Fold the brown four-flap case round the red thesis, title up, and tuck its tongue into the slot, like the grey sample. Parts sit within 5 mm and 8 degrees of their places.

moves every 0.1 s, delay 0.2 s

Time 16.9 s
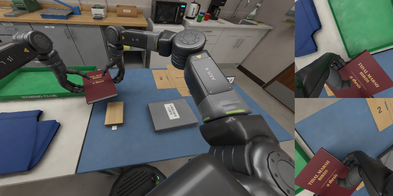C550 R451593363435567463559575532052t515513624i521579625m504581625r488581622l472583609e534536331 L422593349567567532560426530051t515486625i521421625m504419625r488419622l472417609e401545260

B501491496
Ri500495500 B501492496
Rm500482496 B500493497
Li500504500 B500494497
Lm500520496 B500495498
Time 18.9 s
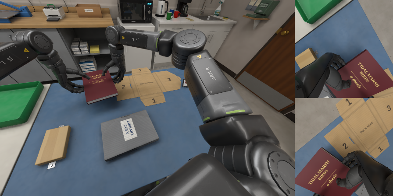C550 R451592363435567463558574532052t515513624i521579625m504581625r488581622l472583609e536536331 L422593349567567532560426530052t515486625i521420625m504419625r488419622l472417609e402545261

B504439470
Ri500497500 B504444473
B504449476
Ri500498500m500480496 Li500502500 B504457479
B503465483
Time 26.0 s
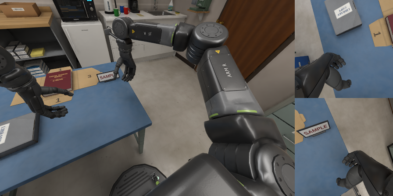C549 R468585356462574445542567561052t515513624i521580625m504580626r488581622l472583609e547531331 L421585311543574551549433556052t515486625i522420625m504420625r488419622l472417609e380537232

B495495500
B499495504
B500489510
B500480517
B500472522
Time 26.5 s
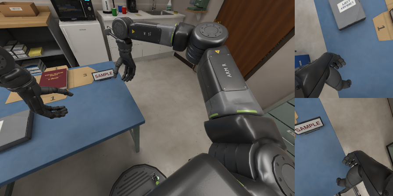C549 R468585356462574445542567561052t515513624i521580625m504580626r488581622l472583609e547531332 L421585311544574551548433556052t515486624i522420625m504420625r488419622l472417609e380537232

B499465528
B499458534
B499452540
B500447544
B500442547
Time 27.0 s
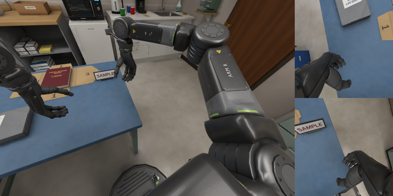C549 R468585356462574445542567561052t515513624i521580625m504580626r488581622l472583609e549531334 L422585311544574551548433556052t515486624i522420625m504420625r488419622l472417609e382537231

B500438551
B501435554
B501433555
B501430557
B500430558
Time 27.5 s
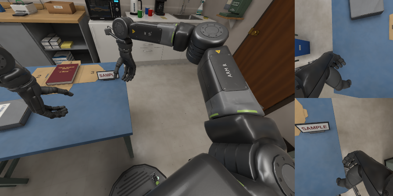C549 R468585356462574445542567561052t515513624i521580625m504580626r488581622l472583609e548531335 L421585311544574551548433556052t515486625i522420625m504420625r488419622l472417609e382537231

B501431557
B501432555
B500435553
B500438551
B500443548
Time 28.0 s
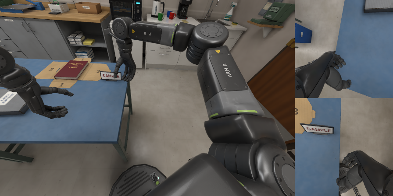C549 R468585356462574445542567561052t515513624i521580625m504580626r488581622l472583609e548531334 L421585311544574551549433556052t515486624i522420625m504420625r488419622l472417609e382537231

B500447543
B500452539
B500459534
B499466528
B499473522
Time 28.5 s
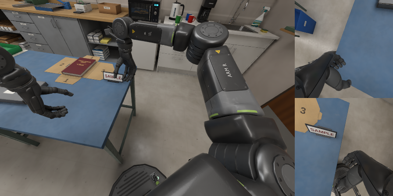C549 R468585356462574445542567561052t515513624i521580625m504580626r488581622l472583609e547531332 L421585311544574551549433556052t515486624i522420625m504420625r488419622l472417609e379537232

B499481516
B500489510
hold
hold
hold
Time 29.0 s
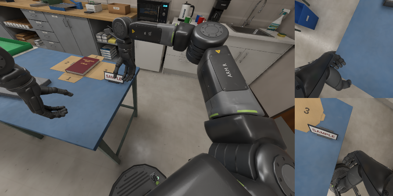C549 R468585355462574445542567561052t515513624i521580625m504580626r488581622l472583609e547530331 L421585311544574551549433556052t515486624i522420625m504420625r488419622l472417609e379537231

hold
hold
hold
B500499501
B500496503
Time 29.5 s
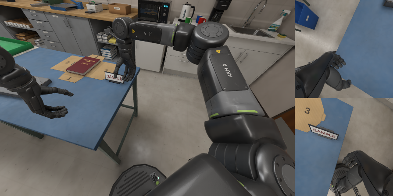C549 R468585356462574445542567561052t515513624i521580625m504580626r488581622l472583609e547531332 L421585311544574551548433556052t515486625i522420625m504420625r488419622l472417609e380537232

B500492507
B499488510
B499484513
B499480516
B500476519
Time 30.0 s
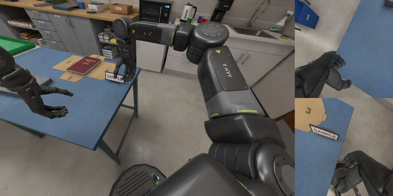C549 R468585356462574445543567561052t515513624i521580625m504580626r488581622l472583609e548531332 L422585311544574551548433556052t515486625i522420625m504420625r488419622l472417609e380537232

B500473522
B500470525
B499466529
B499462531
B499459533
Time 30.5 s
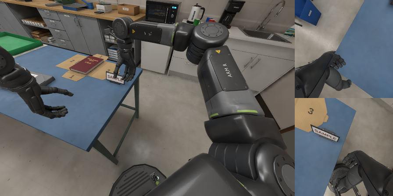C549 R468585356462574445542567561052t515513624i521580625m504580626r488581622l472583609e548531332 L421585311544574551548433556052t515486625i522420625m504420625r488419622l472417609e380537232

B500457536
B500453539
B500450542
B499447543
B500445546
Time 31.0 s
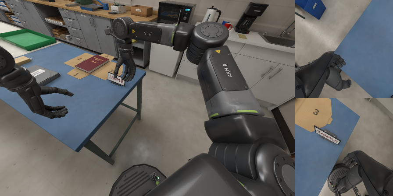C549 R468585356462574445542567561052t515513624i521580625m504580626r488581622l472583609e548531332 L421585311544574551548433556052t515486625i522420625m504420625r488419622l472417609e380537232

B500442548
B500440549
B500437551
B500435554
B501433556
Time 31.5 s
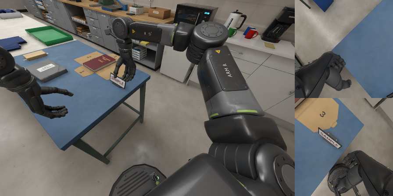C549 R468585356462574445542567561052t515513624i521580625m504580626r488581622l472583609e547531332 L421585311544574551548433556052t515486625i522420625m504420625r488419622l472417609e380537232

B501431556
B501431557
B500429558
B501427561
B501428560
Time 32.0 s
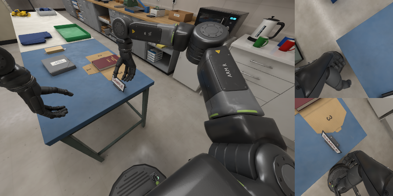C549 R468585356462574445542567561052t515513624i521580625m504580626r488581622l472583609e547531332 L421585311544574551549433556052t515486625i522420625m504420625r488419622l472417609e379537232

B501426561
B500425561
B501426561
B501425563
B501424563
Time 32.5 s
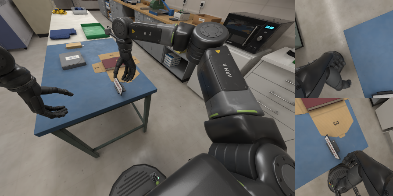C549 R468585356462574445542567561052t515513624i521580625m504580626r488581622l472583609e548531335 L421585311544574551548433556052t515486624i522420625m504420625r488419622l472417609e383537231

B501426561
B501425561
B501426561
B501426561
B501428559
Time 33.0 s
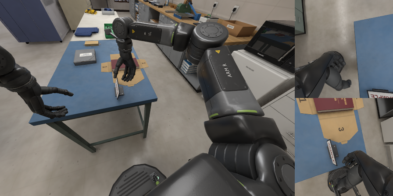C549 R468585356462574445542567561052t515513624i521580625m504580626r488581622l472583609e547531332 L421585311544574551549433556052t515486625i522420625m504420625r488419622l472417609e379537232

B500430558
B500431557
B501433556
B501433555
B500436553
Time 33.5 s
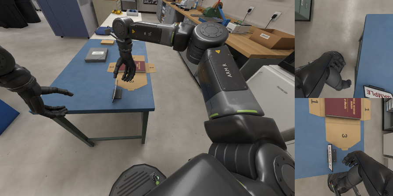C549 R468585356462574445542567561052t515513624i521580625m504580626r488581622l472583609e548531334 L421585311544574551548433556052t515486624i522420625m504420625r488419622l472417609e382537231

B500438551
B500441548
B500443546
B500446544
B500449543
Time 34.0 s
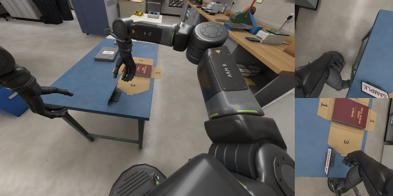C549 R468585356462574445542567561052t515513624i521580625m504580626r488581622l472583609e548531334 L421585311544574551549433556052t515486625i522420625m504420625r488419622l472417609e382537231

B500451541
B499455538
B499458534
B499461532
B500464530
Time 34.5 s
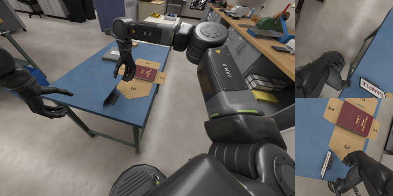C549 R468585356462574445542567561052t515513624i521580625m504580626r488581622l472583609e547531331 L421585311544574551549433556052t515486625i522420625m504420625r488419622l472417609e379537231

B500468526
B499471524
B499475521
B499479517
B500483514
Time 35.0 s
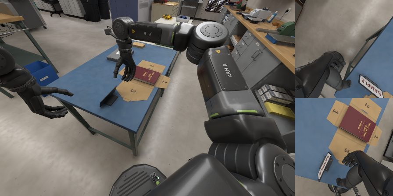C549 R468586356462574445542567561052t515513624i521580625m504580626r488581622l472583609e547531331 L421585311544574551549433556052t515486625i522420625m504420625r488419622l472417609e379537231

B500487511
B500490508
B499494505
B500497502
B500496502
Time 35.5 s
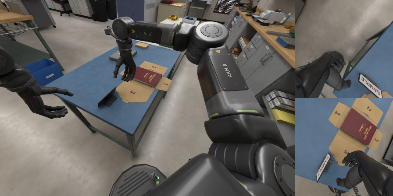C549 R468585356462574445542567561052t515513624i521580625m504580626r488581622l472583609e547531331 L421585311544574551548433556052t515486625i522420625m504420625r488419622l472417609e379537232

B501492505
B502485510
B503479513
B504472516
B505466520
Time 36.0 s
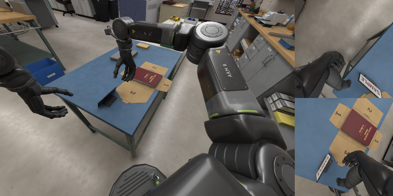C549 R468585356462575445543567561052t515513624i521580625m504580626r488581622l472583609e549531333 L422585311544574551548433556052t515486624i522420625m504420625r488419622l472417609e381537232

B506462523
B506456526
B507452529
B508447532
B509443535
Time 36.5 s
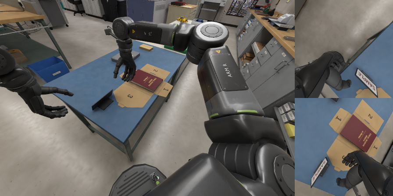C549 R468585356462574445543567561052t515513624i521580625m504580626r488581622l472583609e548531332 L422585311544574551548433556052t515486625i522420625m504420625r488419622l472417609e380537232

B509439536
B510437538
B511434540
B511432542
B511430542
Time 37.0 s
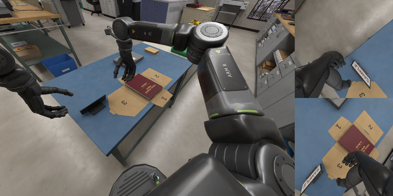C549 R468585356462574445542567561052t515513624i521580625m504580626r488581622l472583609e547531332 L421585311544574551548433556052t515486624i522420625m504420625r488419622l472417609e380537232

B512429543
B512428543
B512429543
B512428543
B511430542
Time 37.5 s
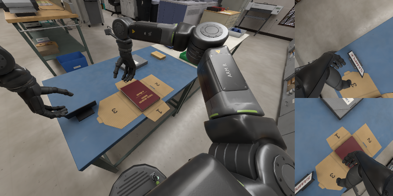C549 R468585356462574445542567561052t515513624i521580625m504580626r488581622l472583609e547531332 L421585311544574551549433556052t515486625i522420625m504420625r488419622l472417609e379537232

B511432541
B511434540
B510436539
B509438537
B509442535
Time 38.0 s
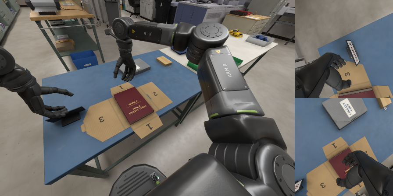C549 R468585356462574445542567561052t515513624i521580625m504580626r488581622l472583609e547531332 L421585311544574551549433556052t515486624i522420625m504420625r488419622l472417609e379537232

B508447532
B508451530
B507455527
B506460524
B505465521
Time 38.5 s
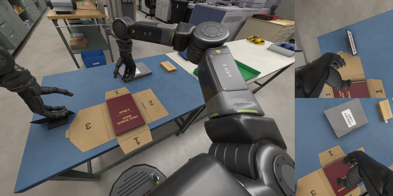C549 R468585356462574445542567561052t515513624i521580625m504580626r488581622l472583609e547531333 L421585311544574551549433556052t515486624i522420625m504420625r488419622l472417609e381537232

B504472517
B503477514
B502482511
B501488507
hold
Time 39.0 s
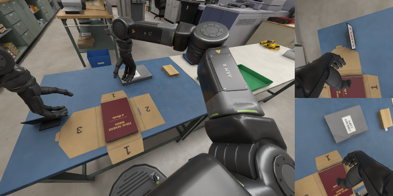C549 R468585355462574445542567561052t515513624i521580625m504580626r488581622l472583609e547530332 L421585311544574551549433556052t515486624i522420625m504420625r488419622l472417609e380537231

hold
hold
hold
hold
hold
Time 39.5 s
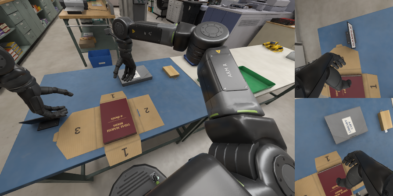C549 R468585356462574445542567561052t515513624i521580625m504580626r488581622l472583609e547530332 L421585311544574551548433556052t515486625i522420625m504420625r488419622l472417609e380537232

Lt500501500i499499500
Lt500510501i500488499m500494500r500498500
Lt498526497i500474495m500483498r500486499l499493498
Lt499538490i500459486m500465492r500468493l498479492
Lt500539482i500463483m500459485r500459486l499471487
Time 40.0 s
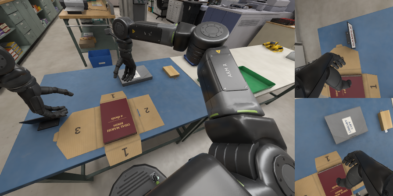C549 R468585356462574445542567561052t515513624i521580625m504580626r488581622l472583609e547531332 L421585311544574551548433556062t515492625i521413625m504417625r488418622l472417609e380537232

Lt500525485m500470487r500468487l498470481
Lt500512490i500490493l500480484
Lt501504496m500493496r500491494l500490489
hold
R499500499501498500500t500501500i500499500r500499500l500499500 L503499497500498500500t501497503i500504504m500502502r500501501l500499499
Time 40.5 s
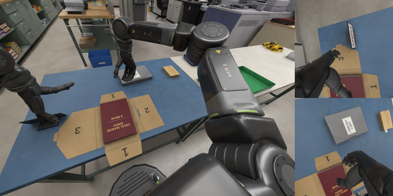C549 R468585356462574445542567561052t515513624i521580625m504580626r488581622l472583609e547531332 L421585311544574551548433556096t514535608i521371608m504373611r487374608l470382591e380537232

R495503501502494499500 L511501491499495501500t500496502i500503501m500503501
R490506502502491499500t500502500m500499500r500498500l500498500 L520502485499492501500t500499500i500502501m500502501r500501501l501502502
R488508503502489498500t500506500i500497500m500498500l500499500 L526503481499490501500t500496503i500505504m500505504r500505504
R487508504503489498500t500501500i500499500m500499500r500498500l500498500 L528503479498490501500t500492507i500509508m500507507r500505504l501505505
R487508504504488499500t500506499i500496499m500498499l500499500 L530504478498490501500i499500500m500501500l500501501
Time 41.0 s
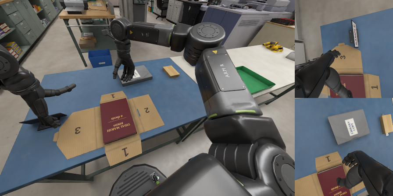C549 R466587356467576444538565565051t515514624i521580625m504580626r488580622l472582609e544531332 L425586308540575553545434560096t515533609i521373609m504373610r488373608l471379588e380536232

R487508504503489499500t500501500i500499500m500499500r500498500l500498500 L529504479498490501500t500490506i500504502m500503501r500505504l500502502
R487509504503489499500t500505500i500497500m500498500 L530504479498490501500t500502499i500504503m500504503l500503502
R487509504503489499500t500499500i500501500m499500500r500498500l500498500 L530504479498490501500t500499501i500510508m500510508r500508506l500508507e509491512
R487509504504489500500i500499500m500498500 L531505478498490500500t500495503i500510507m500511508r500505504l500509507e510490513
R488509504504489500500t499499500i500499500m500498500r500498500 L531505477498490500500t500491505i500512507m500512507r500508505l500510508
